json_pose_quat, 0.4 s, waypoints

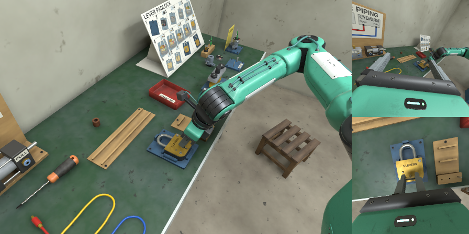R 447 -398 72, 32 -10 -94, -27 -96 0, 25. L 506 68 316, 42 -90 -7, -89 -43 15, 110. Base. Camera 410 115 675, 10 -71 -70, -98 -21 7
{"right": {"position": [0.447, -0.398, 0.072], "rotation": [0.025, 0.976, -0.136, 0.169], "gripper": 0.025}, "left": {"position": [0.506, 0.068, 0.316], "rotation": [0.408, 0.645, -0.347, 0.545], "gripper": 0.110}, "base": [0.000, 0.000, 0.000]}

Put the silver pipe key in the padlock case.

{"right": {"position": [0.447, -0.398, 0.063], "rotation": [0.026, 0.976, -0.136, 0.169], "gripper": 0.000}, "left": {"rotation": [0.409, 0.644, -0.347, 0.546]}}
